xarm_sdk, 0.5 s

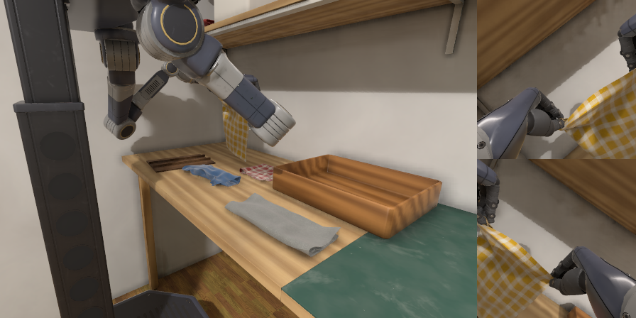R 493 79 1026, 50 16 -85, 85 11 52, 0, tips 14 39 125, 21 50 125, 4 48 125, -13 47 122, -28 49 109. L 500 285 1044, 57 -12 -81, -80 16 -58, 0, tips 16 -39 126, 20 -51 126, 3 -47 126, -13 -47 122, -28 -49 109. Base. Camera -116 -705 1070, 56 78 -27, 81 -58 1
right.set_servo_cartesian([493.0, 79.0, 1025.7, 148.4, -4.5, 100.3])
right.set_gripper_position(0)
right.move_thumb(13.8, 39.3, 125.4)
right.move_index(20.6, 49.7, 125.4)
right.move_middle(4.4, 47.8, 125.5)
right.move_ring(-12.8, 46.7, 121.8)
right.move_little(-27.6, 48.7, 109.0)
left.set_servo_cartesian([499.9, 285.0, 1044.1, -144.3, -0.4, -101.4])
left.set_gripper_position(0)
left.move_thumb(15.5, -38.5, 125.6)
left.move_index(20.4, -51.3, 125.9)
left.move_middle(3.1, -47.3, 125.9)
left.move_ring(-12.8, -47.2, 121.9)
left.move_little(-27.9, -49.1, 109.1)
base.move(0.0, 0.0, 0.0)

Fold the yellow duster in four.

right.set_servo_cartesian([498.6, 75.6, 1042.2, 145.0, -0.2, 100.2])
right.move_thumb(16.8, 56.2, 119.8)
right.move_index(19.8, 40.8, 122.8)
right.move_middle(4.7, 43.6, 123.5)
right.move_ring(-12.8, 47.4, 121.8)
right.move_little(-27.6, 49.3, 109.0)
left.set_servo_cartesian([500.2, 287.3, 1044.2, -145.1, 0.0, -100.3])
left.move_thumb(16.7, -56.2, 119.7)
left.move_index(19.7, -41.0, 122.2)
left.move_middle(3.9, -43.2, 123.7)
left.move_ring(-12.8, -47.1, 121.9)
left.move_little(-27.7, -49.9, 109.0)
